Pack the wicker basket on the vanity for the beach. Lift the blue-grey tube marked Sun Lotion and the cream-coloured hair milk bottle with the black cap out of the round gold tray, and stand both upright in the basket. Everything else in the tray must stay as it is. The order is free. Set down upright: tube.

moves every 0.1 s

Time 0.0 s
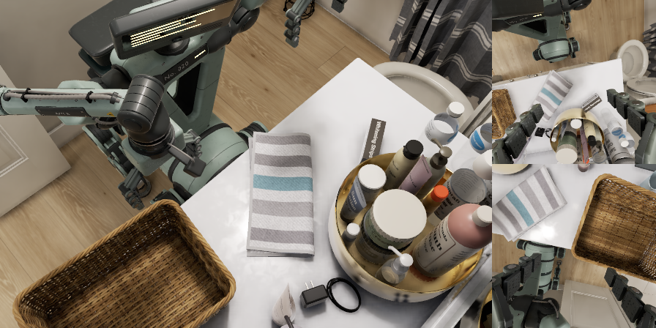C563 R466694337500600500428500431116e389662358 L535672408500600499572501569116e534651483

L500500500500500500460
R499500501 L501501498500498500460
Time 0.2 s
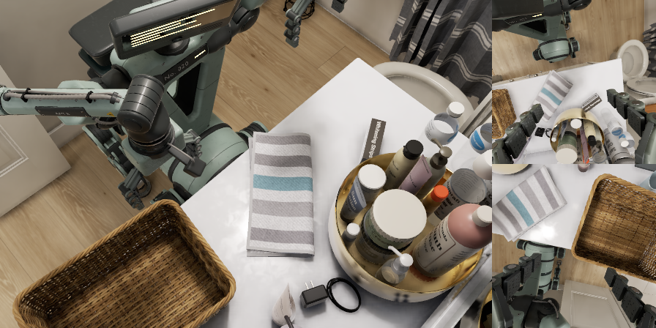C563 R466694337500600500428500431116e389662358 L535672408500600499572501569116e534651483

R498500502 L502503496499494499460e507503498
R496500505 L504506491496486499500e515507499
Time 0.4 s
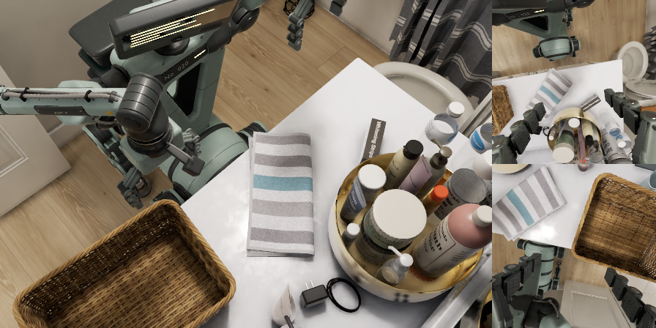C563 R466694337500600500428500431116e389662358 L535672407500600499569501572110e535651483

R495500508499499499500 L506510485492478500460e520511501
R492501512498499499500 L508512481489473500460e518510503
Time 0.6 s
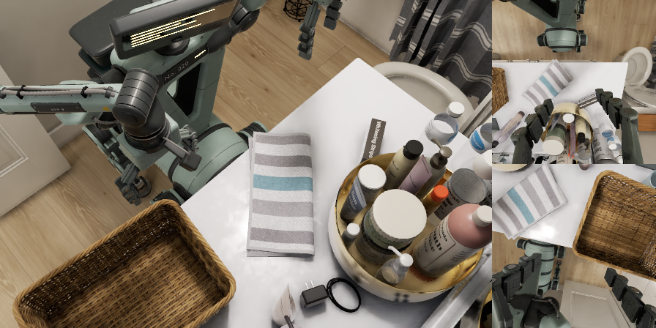C563 R464694339501600499428500430116e387662359 L537675403502600491552507585077e539654483

R490501515498499499500 L509513479488469501460e515509505
R488502517498499499500 L509513478487467503461e516510505
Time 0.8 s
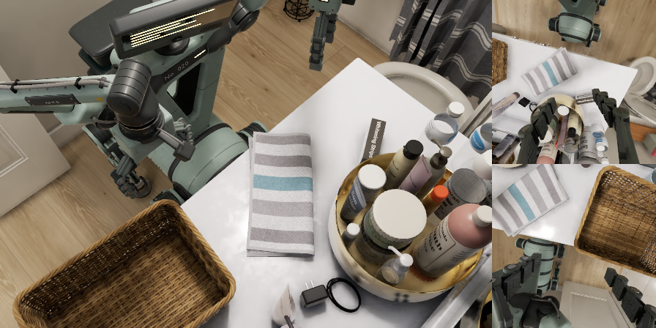C563 R462695343502600497429499430116e383663360 L539678398504598483529515594068e542656484

R487503518498499499500 L510514477487467505500e519513504
R486504519498498499500 L510514477486468506500e518513504
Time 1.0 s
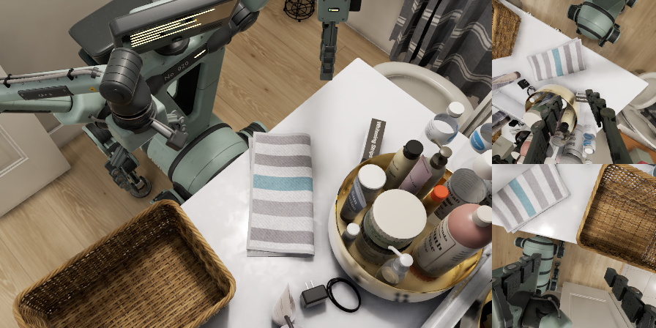C563 R459695347503600495429499429116e379664361 L541681393505596474504526597042e546658484

R486505519498498499500 L510514477486468507500e519515504
R486506518497498499500 L509514477485468509500e520516502
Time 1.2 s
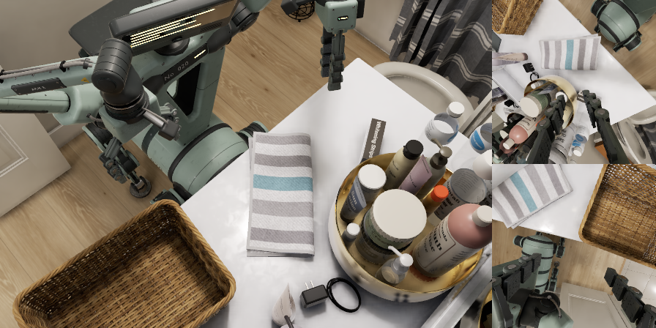C563 R456696350504600494430498428116e375666363 L543683389507594468485533593037e550661485

R487507518497499500500 L510514477485468510500e516514504
R487508518498499500500 L510514477485469512500e514513504
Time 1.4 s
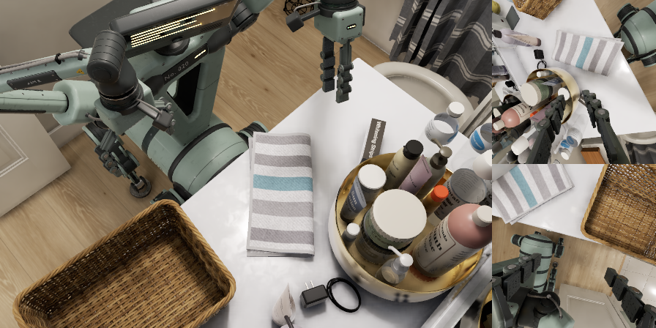C563 R453698355504599490431496428116e371668364 L545687382509590457454542578037e554664486

R486509518498498499500 L510514477485470513500e511511505
R486510517497498499500 L510514477484471514500e507507507
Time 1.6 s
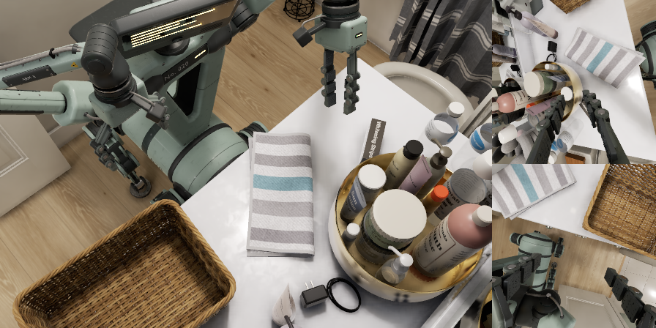C563 R450701359506599488432495427116e368671365 L548691377511586449434544561037e557667486

R486511516497499500500 L509514478484472516500e504504509
R487512516497499500500 L509514478484473517500
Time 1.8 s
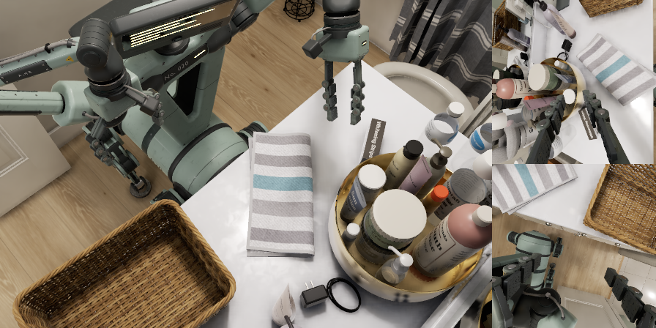C563 R446703363506599485433493426116e364673365 L550694372512580442418541539037e558668488

R488513515497499500500 L510514477484473518500
R488513513497499500500 L511515476483474519500e507508501
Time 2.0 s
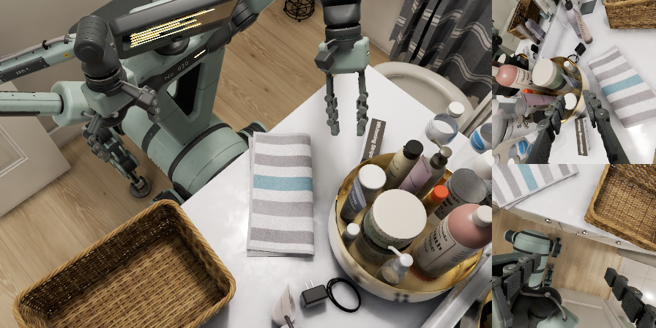C563 R444705365507598483433492426116e361676366 L551696368513576437409535523037e558668489

R489512512497498500500 L511517475483475521500e510511498
R491511510498499500500 L511519473484478520500
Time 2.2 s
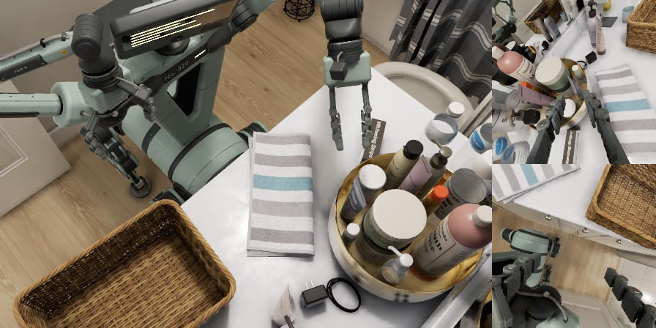C563 R441709369507598480434490425116e359678367 L554701361515568428402517496037e560671488

R493509507498499500500 L510520471486482517500
R495507505 L507519476490488512500
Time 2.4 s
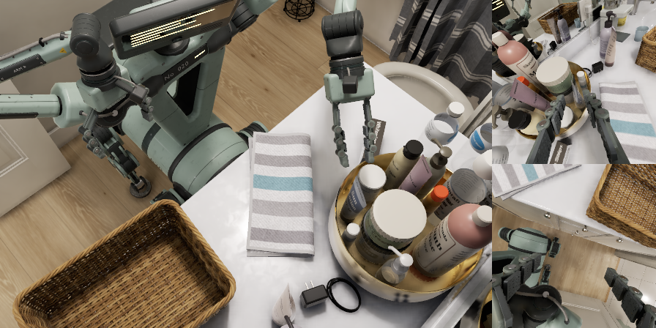C563 R440711370508597479435489425116e357680367 L556705355516563424402504483037e561671486

R497504503 L505514484495494506500
R499502502500500500500 L503508492
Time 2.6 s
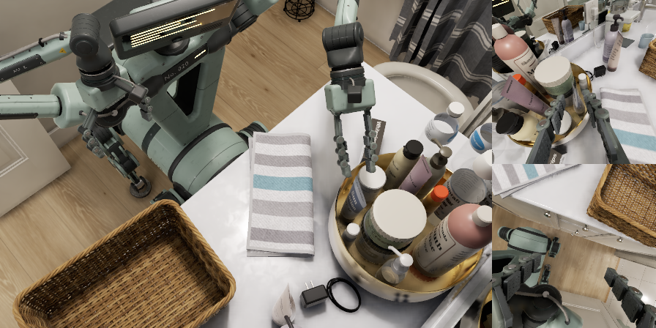C563 R439711371508597479435489425116e357681367 L557708352516562423402500480037e561671483

L501502497500499501500
hold
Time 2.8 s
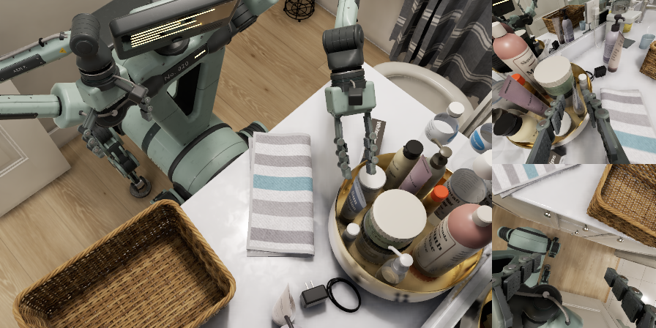C563 R439712371508597478435489425116e357681367 L557708352516562423402500479037e561671483

hold
L501501500
L501504498
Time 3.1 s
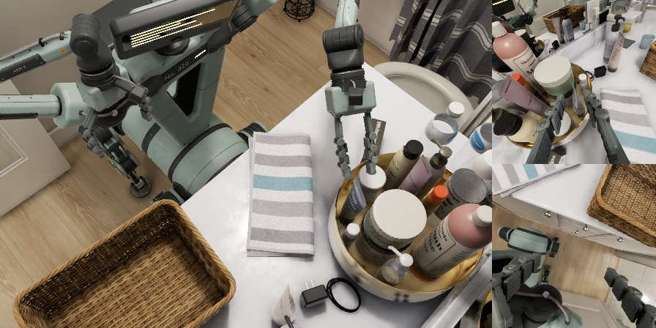C563 R440712371508597479435489425116e357681367 L557708351516562423402500479037e561671483

L502509496
L503517492
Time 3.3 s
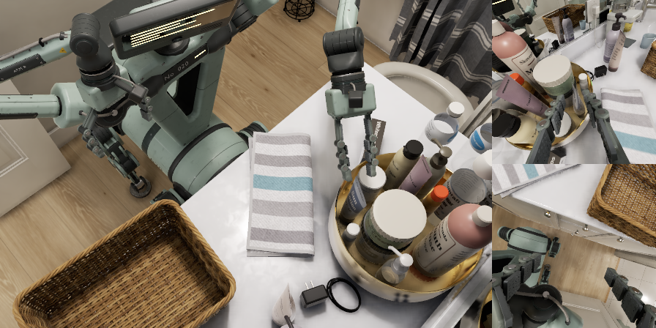C563 R439712371508597479435489425116e357681367 L558710351516562423402500479037e562671482

L503523489
L502524489
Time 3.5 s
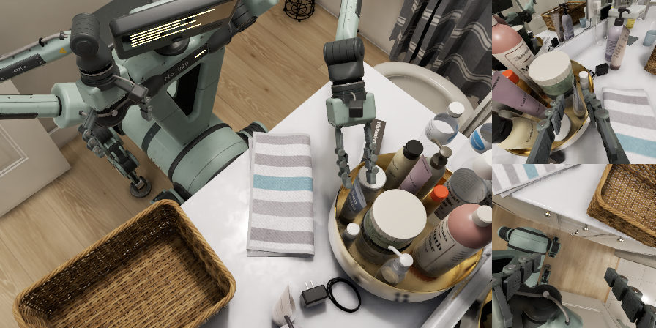C563 R440712371508597479435489425116e357681367 L558715348516562423402500479037e562672479

L501521491e500500490
L501516494e499499493
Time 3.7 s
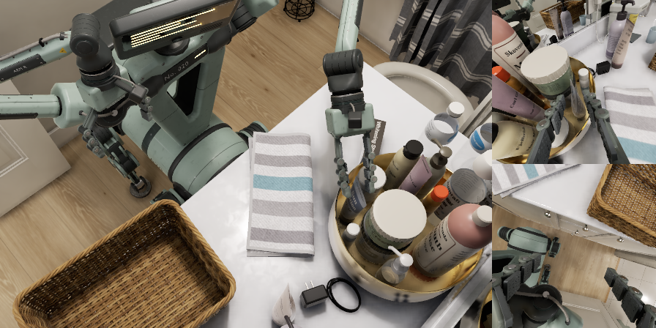C563 R440712371508597479435489425116e357681367 L559719346516562423402500479037e563672477

L501510496
L501506498
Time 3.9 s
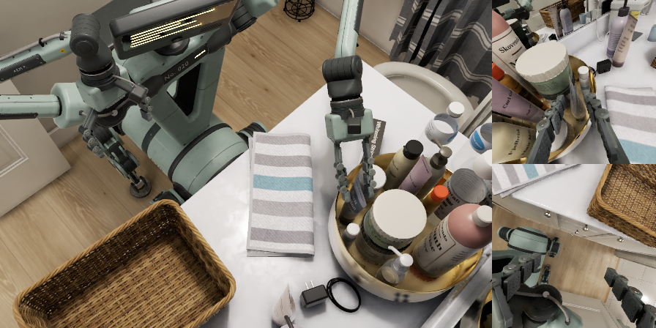C563 R439712371508597478435489425116e357681367 L559722345516562423402500479037e563672475

hold
hold
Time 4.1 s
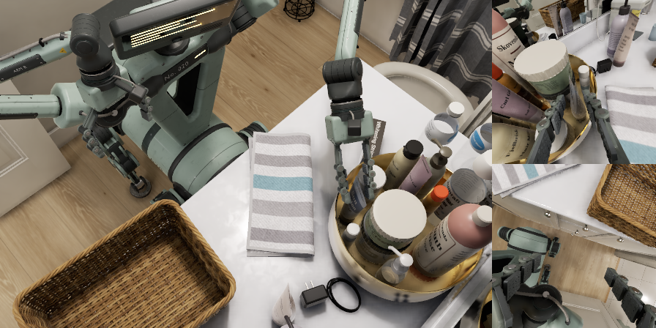C563 R440712371508597479435489425116e357681367 L559723345516562423402500479037e563673475

L500499500500500500463
hold
hold
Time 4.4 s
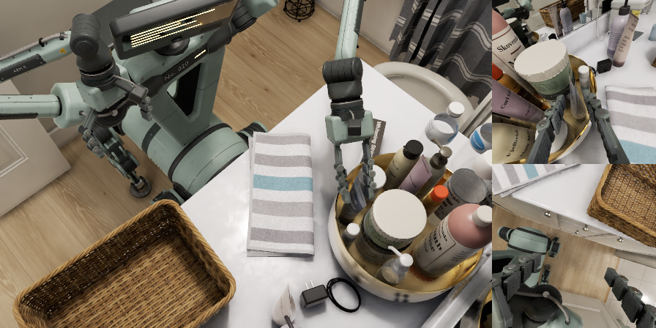C563 R440712371508597479435489425116e357681367 L559723345516562423402500479037e563673475

hold
hold
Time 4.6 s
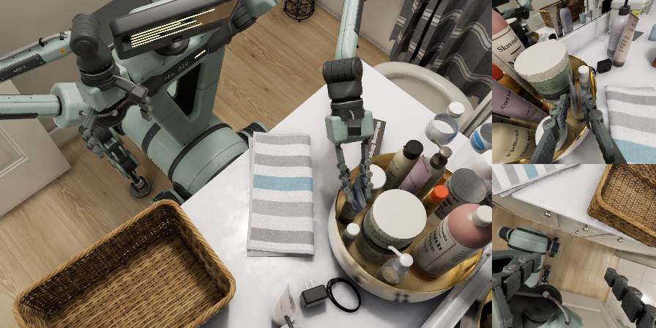C563 R440712371508597479435489425116e357681367 L559723345516562423402500479020e563673475

hold
hold
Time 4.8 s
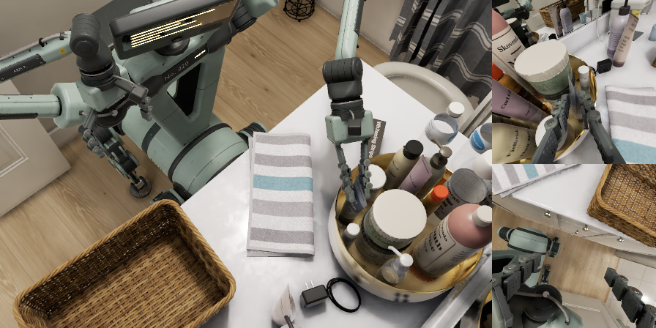C563 R440712371508597479435489425116e357681367 L559723345516562423402500479019e563673475

hold
L500499500
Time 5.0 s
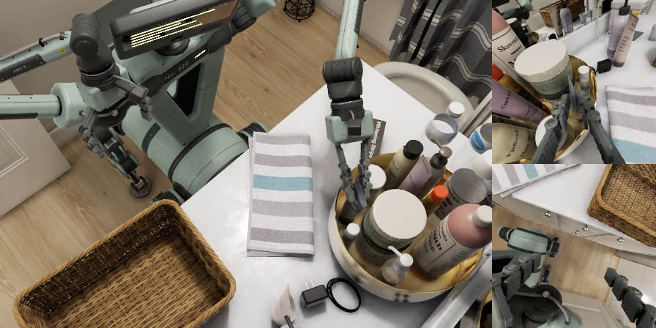C563 R440712371508597479435489425116e357681367 L559723345516562423402500479019e563673475

L500494500
L499487500
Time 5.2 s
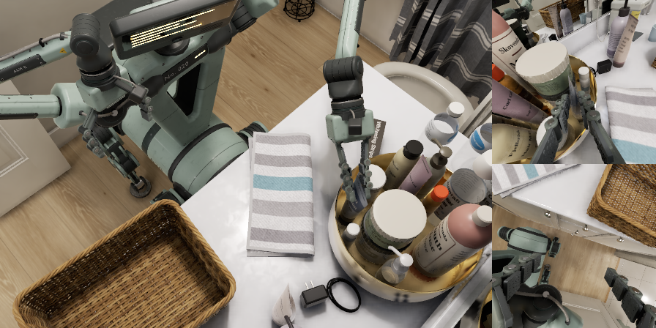C563 R440712371508597479435489425116e357681367 L559721345516562423402500479019e563673475

L499474501
L500463501
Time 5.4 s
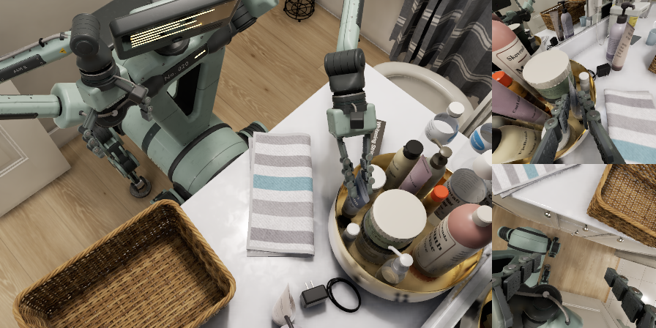C563 R440712371508597479435489425116e357681367 L559714345516562423402500479019e562672476

L500455502
L499452504e492491505
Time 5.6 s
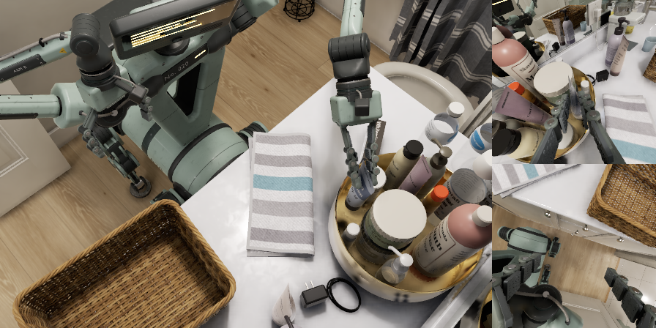C563 R440712371508597479435489425116e357681367 L559704346516562423402499479019e562671477

L498454508
L497460511499500499500
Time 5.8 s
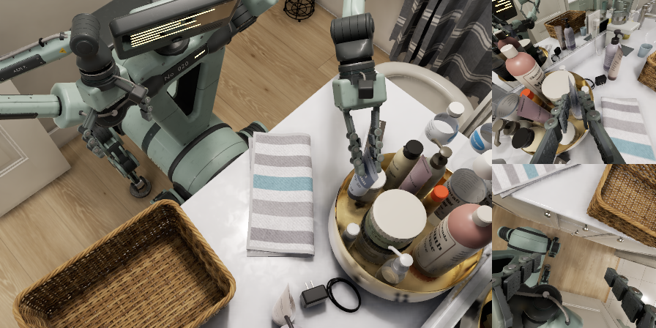C563 R439712371508597479435489425116e357681367 L558694348516562423402500479019e560669478

L498472510
L499484507
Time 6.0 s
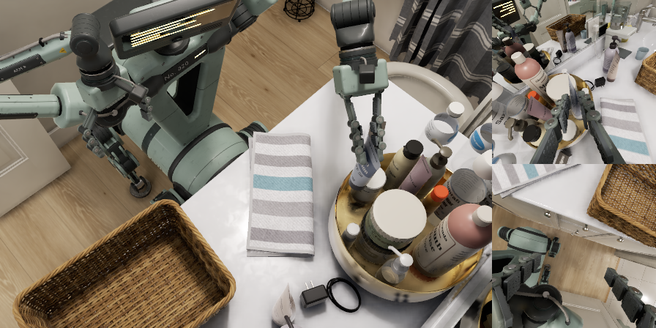C563 R440712371508597479435489425116e357681367 L558690350516562423402500479019e559668480

L500493503
hold
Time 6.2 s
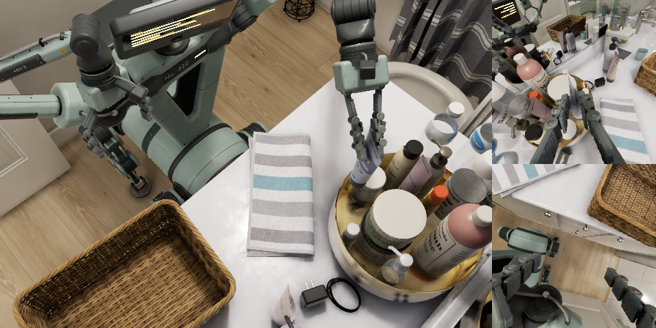C563 R440712371508597479435489425116e357681367 L558688350516561423402500479019e559668480

hold
hold
L493500497500501500500
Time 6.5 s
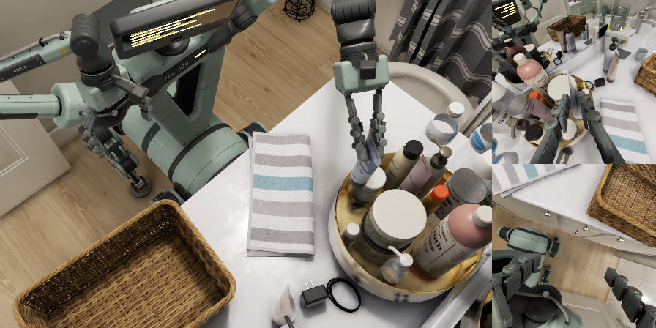C563 R440712371508597479435489425116e357681367 L558688350516561423402500479019e559668480

L485500494500503500500
L472500490500505500500
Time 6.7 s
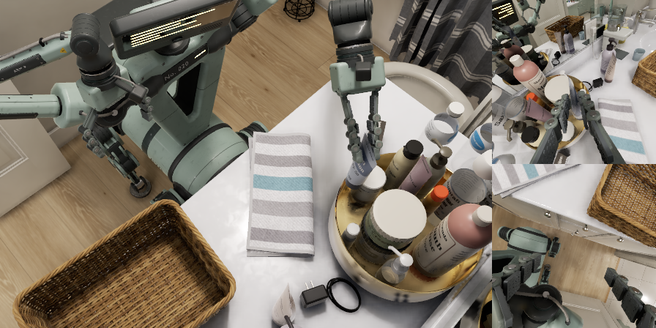C563 R440712371508597479435489425116e357681367 L555688349515561423402500481019e558668479

L461500486500507500500e491492486
L453499482500508500500e489490482
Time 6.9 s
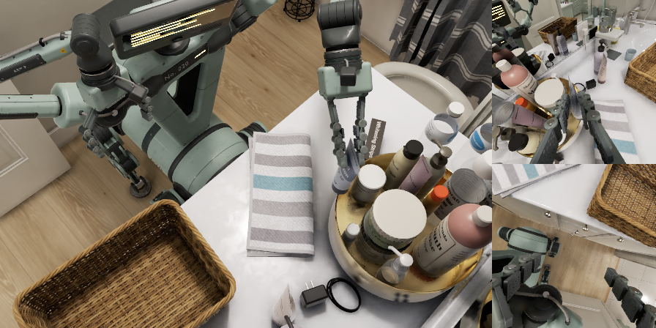C563 R440712371508597478435489425116e357681367 L546688346511562422401500486019e556666476

L450499481500509500500e489492478
L450500480500510500500e489494476
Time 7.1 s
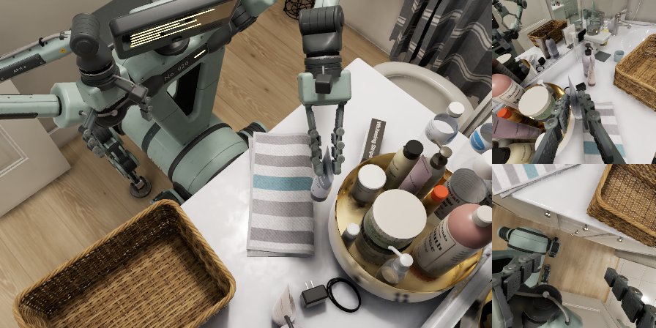C563 R440712371508597478435489425116e357681367 L535688342506562422400500493019e554664471

L449499480499510500500
L449499480499510500500
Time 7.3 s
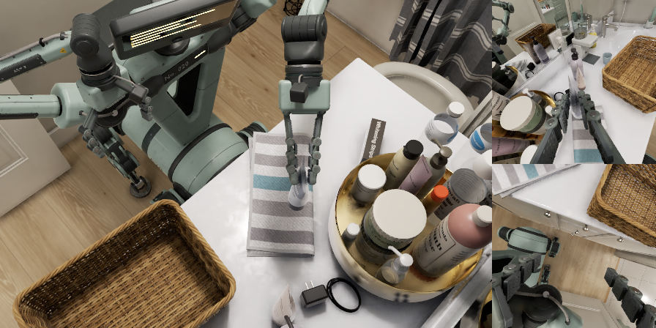C563 R440712371508597478435489425116e357681367 L524688337500562421400500501019e551663465

L450500480500510501500
L450500479500509501500
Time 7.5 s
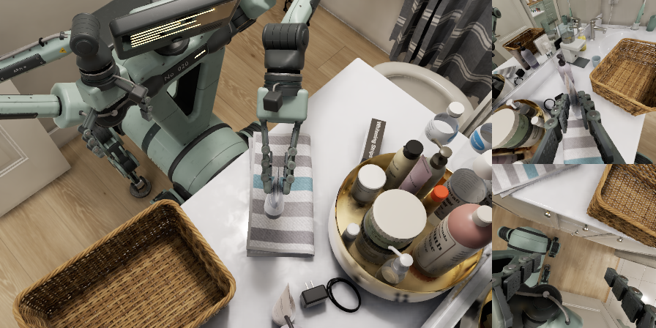C563 R440712371508597478435488425116e357681367 L513688333494562422400500508019e548662458

L450500478499509500500
L450499478499510500500e482499470
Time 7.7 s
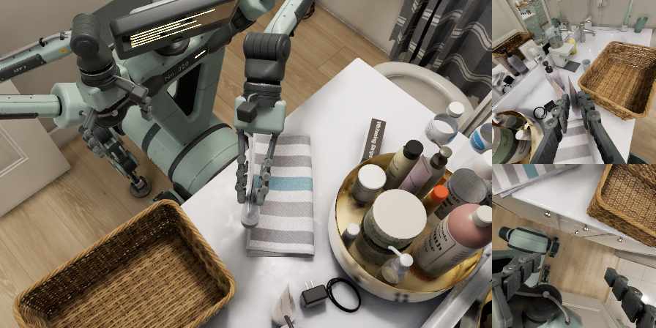C563 R440712371508597478435488425116e357681367 L501688328488562422401500515019e544662451

L451499479499510500500
L451500479499509500500
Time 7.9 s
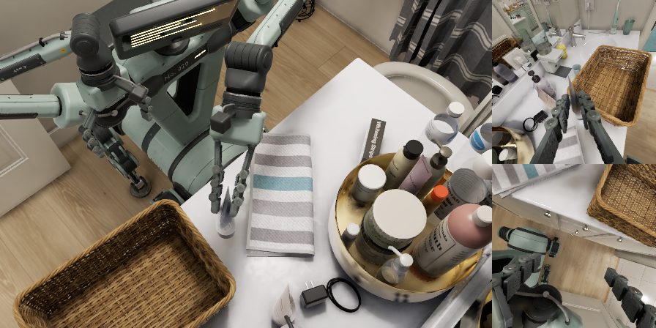C563 R440712371507597478435488425116e357681367 L490688323483562423403500522019e540662444

L450500478499509500500
L451499477500510500500
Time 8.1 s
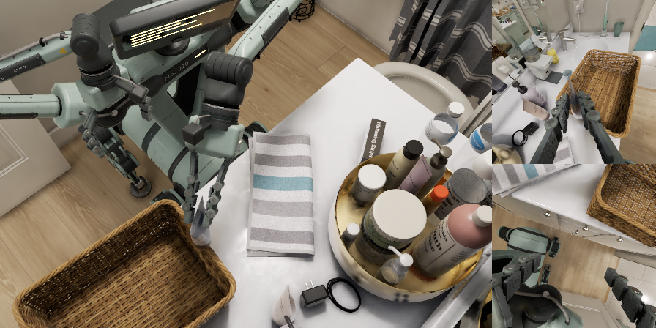C563 R440712371507597478435488425116e357681367 L482688319479562424404500527019e535663437

L452500477500510501500
L452501477499509501500
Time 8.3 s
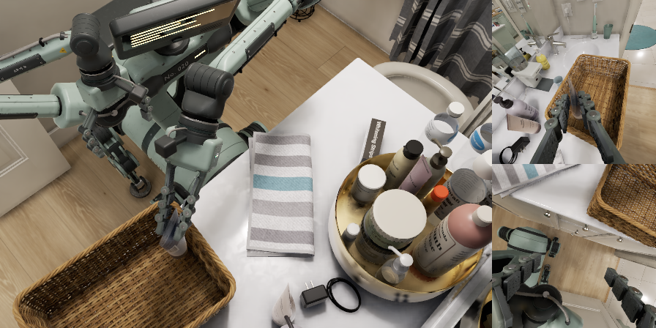C563 R440712371507597478435488425116e357681367 L468688313471562427407500536019e529666428

L452505478499509500500
L457515481499508500500
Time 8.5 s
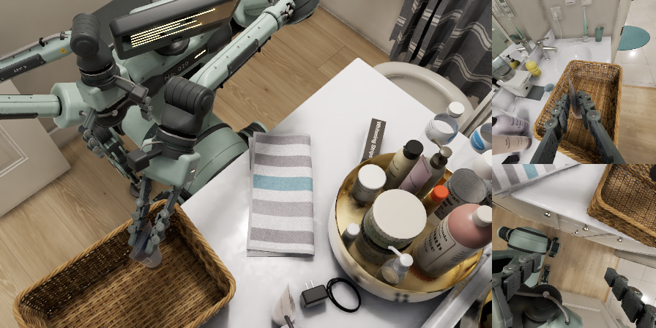C563 R440712371507597478435488425116e357681367 L460689309468562429409500541019e523669421

L465526483498507501500
L477537489498505501500
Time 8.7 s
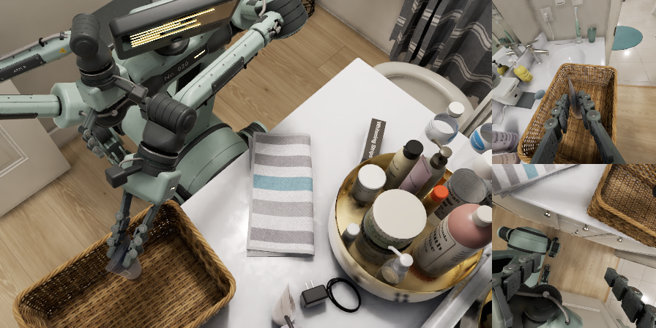C563 R439712371508597478435488425116e357681367 L449695304463562431412500548019e519673416

L489544494e500508493
L497546498500501500500
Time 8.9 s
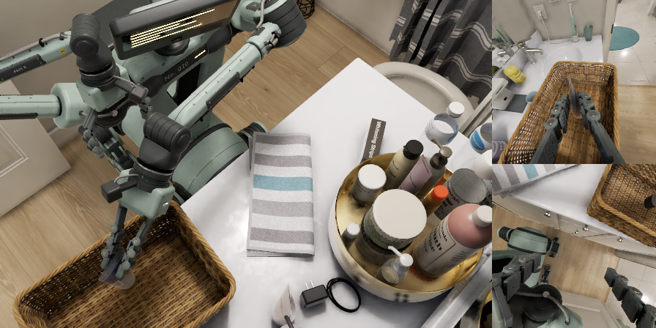C563 R440712371508597479435489425116e357681367 L446705302461561431413500549019e519675414

L500545501
L501537501
